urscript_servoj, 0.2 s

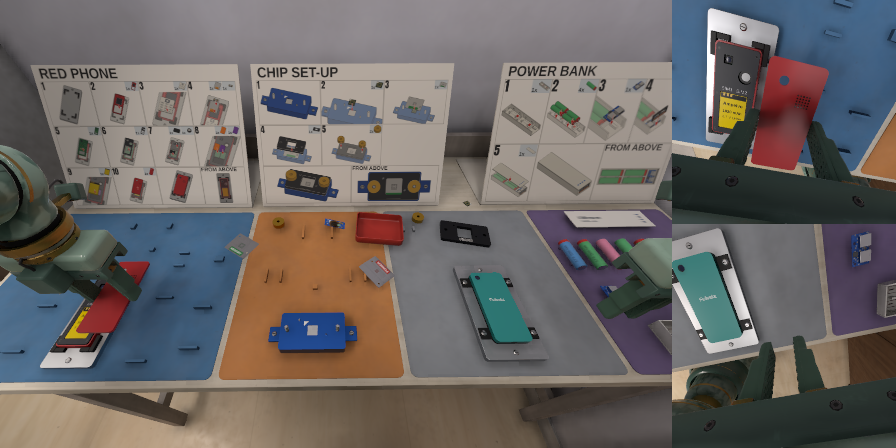R joints 97 92 -81 136 -124 115 5, 332 -377 114, 1 1 -100, 2 -100 -1, 21. L joints 82 80 -73 130 123 -111 -94, 374 344 75, 0 -1 -100, 2 -100 1, 52. Torso joints 270. Base. Head 0 48. Camera 173 0 452, 67 0 -74, 0 -100 0
servoj([1.6960, 1.6084, -1.4132, 2.3650, -2.1580, 1.9996, 0.0812]) # right
rq_move(207) # right
servoj([1.4313, 1.3990, -1.2736, 2.2660, 2.1522, -1.9366, -1.6382]) # left
rq_move(135) # left
set_torso([0.270])
set_base([0.000, 0.000, 0.0000])
set_head([0.0019, 0.8324])

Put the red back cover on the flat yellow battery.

servoj([1.6955, 1.6072, -1.4135, 2.3637, -2.1596, 2.0006, 0.0805]) # right
servoj([1.3784, 1.4762, -1.2719, 2.2290, 2.0926, -1.8623, -1.7841]) # left
rq_move(142) # left
set_base([0.000, 0.000, -0.0001])
